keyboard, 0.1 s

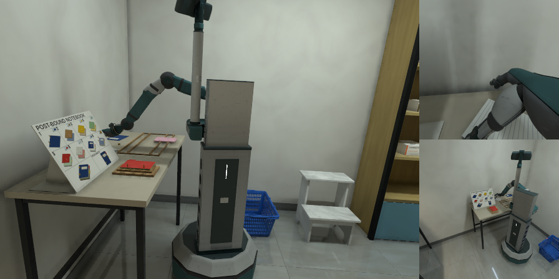R -665 433 1407, -44 76 -47, -83 -16 53, 96, tips 15 -17 121, 21 108 123, 4 111 123. Base. Camera 477, 1 25 97, 100 -6 0

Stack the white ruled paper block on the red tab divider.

> d10 r5 w12 k1 e1 l1
